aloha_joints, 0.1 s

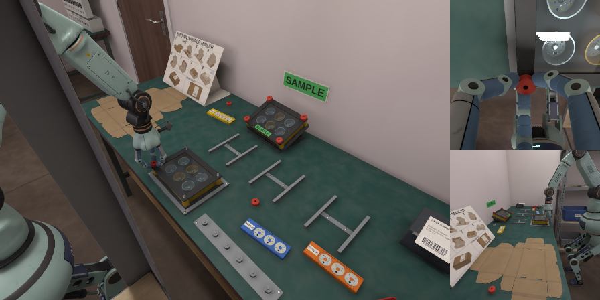R joints -9 22 119 -3 28 132, 390 69 73, 1 0 -100, -50 -86 -1, 20, tips 0 -17 146, 16 10 146, -17 8 147. Torso joints 227. Base. Camera 161 -619 694, 48 59 -65, 75 -66 -4
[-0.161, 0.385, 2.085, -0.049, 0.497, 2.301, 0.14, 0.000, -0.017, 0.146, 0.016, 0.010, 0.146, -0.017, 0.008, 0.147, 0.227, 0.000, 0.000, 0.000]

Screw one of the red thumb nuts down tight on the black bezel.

[-0.164, 0.387, 2.083, -0.057, 0.497, 2.780, 0.04, 0.000, -0.016, 0.145, 0.014, 0.008, 0.145, -0.014, 0.007, 0.146, 0.227, 0.000, 0.000, 0.000]
